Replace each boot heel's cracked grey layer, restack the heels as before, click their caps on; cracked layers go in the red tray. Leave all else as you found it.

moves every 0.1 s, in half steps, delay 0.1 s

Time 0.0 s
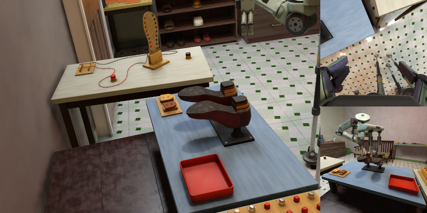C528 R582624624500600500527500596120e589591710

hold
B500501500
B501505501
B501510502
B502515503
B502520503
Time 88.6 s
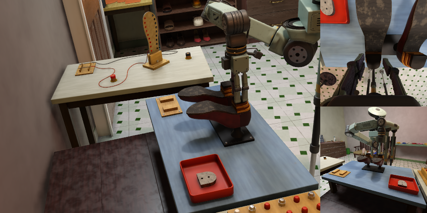C528 R549640520500600500485500599049e546594609

R536440506500500500540
R557442509500500500536e503490491
R564452510e495500490
R548468507e500496492
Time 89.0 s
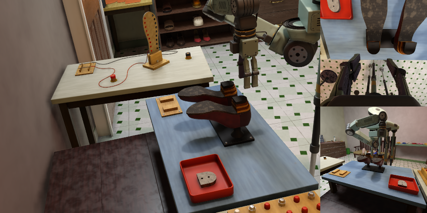C528 R558629521499600500484500599074e548591609

R531480504
R514492502
hold
hold
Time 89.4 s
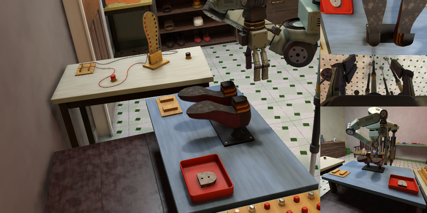C528 R564625522500600500485500599090e548589608

hold
hold
hold
hold
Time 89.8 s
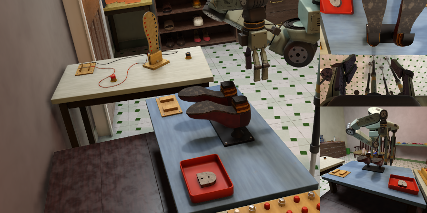C528 R564625522500600500485500599090e548590608

hold
hold
hold
hold
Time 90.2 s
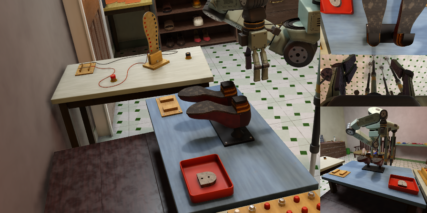C528 R564625522500600500485500599090e548590608

done
